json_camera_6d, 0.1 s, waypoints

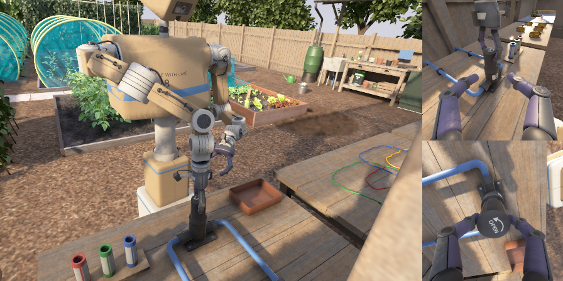R -43 220 840, -6 90 44, -23 -44 87, 45, tips 0 -29 145, 0 32 146. L 12 118 954, -39 66 -64, -92 -22 33, 52, tips 0 35 146, 0 -34 147. Base. Camera 730, 6 -90 -44
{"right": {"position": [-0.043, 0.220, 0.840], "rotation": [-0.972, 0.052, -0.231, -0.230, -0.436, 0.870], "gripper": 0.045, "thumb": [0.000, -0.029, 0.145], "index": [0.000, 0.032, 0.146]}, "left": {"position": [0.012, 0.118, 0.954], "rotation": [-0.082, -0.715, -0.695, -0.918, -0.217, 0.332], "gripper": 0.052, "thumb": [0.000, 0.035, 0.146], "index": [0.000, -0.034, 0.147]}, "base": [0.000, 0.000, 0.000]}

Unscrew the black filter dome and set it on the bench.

{"right": {"position": [-0.043, 0.218, 0.841], "rotation": [-0.583, 0.328, -0.744, -0.811, -0.297, 0.504], "gripper": 0.030, "thumb": [0.000, 0.014, 0.123], "index": [0.000, -0.028, 0.107]}, "left": {"position": [0.012, 0.118, 0.954], "rotation": [-0.085, -0.717, -0.692, -0.917, -0.215, 0.335], "gripper": 0.052, "thumb": [0.000, 0.035, 0.146], "index": [0.000, -0.034, 0.147]}, "base": [0.000, 0.001, 0.001]}
